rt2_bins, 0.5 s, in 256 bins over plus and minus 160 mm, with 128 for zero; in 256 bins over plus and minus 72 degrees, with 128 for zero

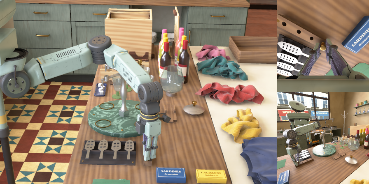R 743 -159 43, 0 0 -100, 50 -87 0, 16. Base. Camera 708 -1403 858, 0 91 -42, 100 1 2

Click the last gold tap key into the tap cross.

0 125 132 160 128 128 122 254 128 128 128
